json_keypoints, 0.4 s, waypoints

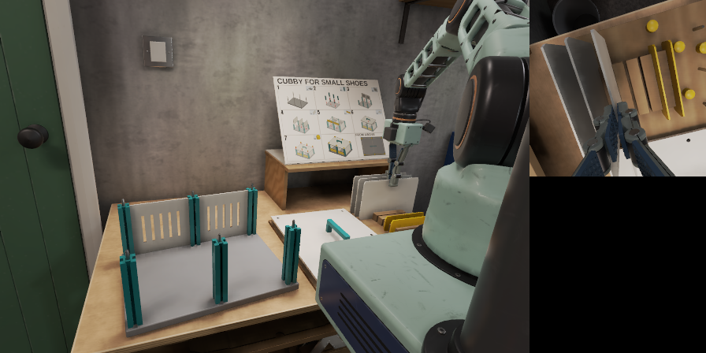R 573 -360 138, 0 0 -100, -100 2 0, 3. Base. Camera -166 328 453, 89 -32 -33, -32 -95 4
{"arm": {"points": [572.9, -360.3, 258.0, 584.7, -360.1, 138.0, 561.8, -359.6, 137.9]}, "base": [0.0, 0.0, 0.000]}

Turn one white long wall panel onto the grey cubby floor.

{"arm": {"points": [568.1, -337.2, 315.5, 578.7, -336.8, 195.6, 558.7, -337.0, 195.5]}, "base": [-0.1, 0.0, 0.000]}
